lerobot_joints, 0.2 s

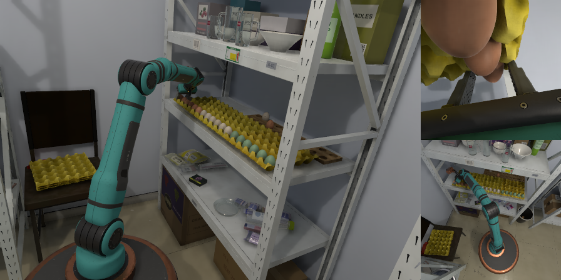R joints 33 19 83 42 53 -68, 871 -392 951, 68 19 -71, -27 96 0, 53. Base. Camera -827 -140 1410, 89 -24 -39, -22 -97 10
{"j1.pos": 33.4, "j2.pos": 19.3, "j3.pos": 82.9, "j4.pos": 42.1, "j5.pos": 52.8, "j6.pos": -67.8, "grip.pos": 48, "forward.pos": 0.0, "left.pos": 0.0, "turn_left.pos": 0.0}

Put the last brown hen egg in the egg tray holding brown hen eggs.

{"j1.pos": 33.4, "j2.pos": 19.2, "j3.pos": 81.8, "j4.pos": 41.4, "j5.pos": 53.7, "j6.pos": -66.7, "grip.pos": 48, "forward.pos": 0.1, "left.pos": 0.0, "turn_left.pos": 0.0}
